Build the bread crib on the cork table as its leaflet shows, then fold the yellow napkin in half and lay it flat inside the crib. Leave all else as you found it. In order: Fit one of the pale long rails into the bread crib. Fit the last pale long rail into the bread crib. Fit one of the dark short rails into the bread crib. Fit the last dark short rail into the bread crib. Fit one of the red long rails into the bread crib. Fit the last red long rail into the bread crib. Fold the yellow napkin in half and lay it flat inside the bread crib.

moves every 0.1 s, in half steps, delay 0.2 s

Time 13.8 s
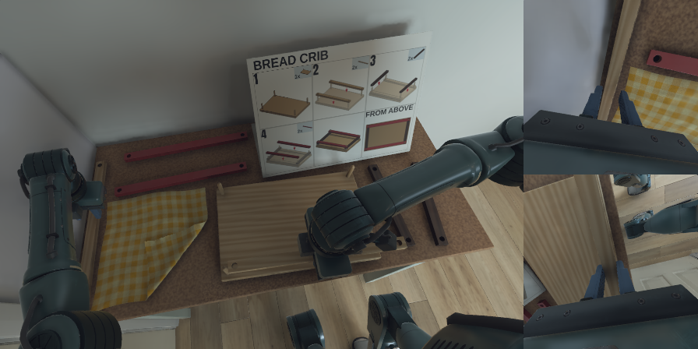C562 R520640283500600500512500401021e592588308 L391652309474596495595527517031e441595246

hold
hold
hold
R500502500
R500506500
R502508501
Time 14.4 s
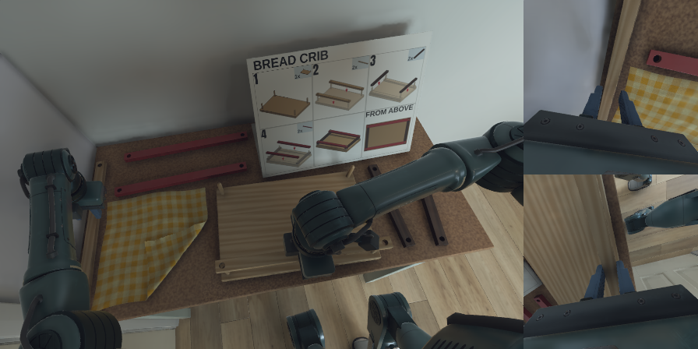C562 R518640284500600500512500401021e590588307 L391652309474596495595527517031e441595246

R502510501
R500512500
R500512500
R500514500
R500516500
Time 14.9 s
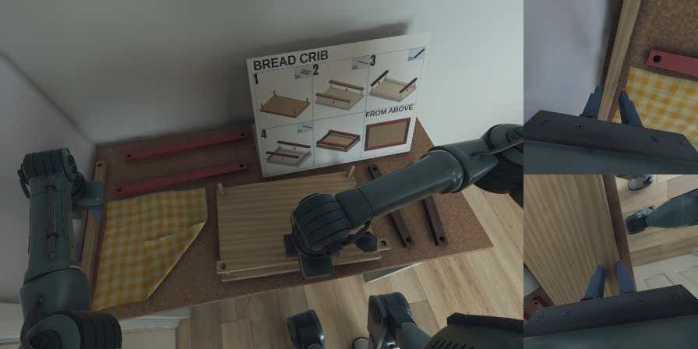C562 R518643284500600500513500401021e590590307 L391652310474596495595527517031e441596246

R500522500
R500526500
R500528500
R500530500
R500530500
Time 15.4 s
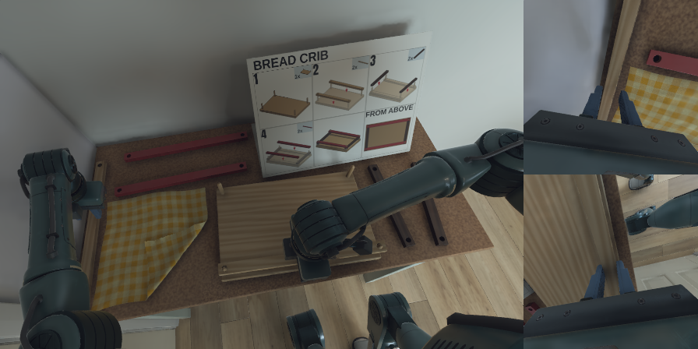C562 R518650284500600500513500401021e590593307 L391652309474596495595527517031e441595246

R500528500
R500520500
R500512500
hold
R500502500
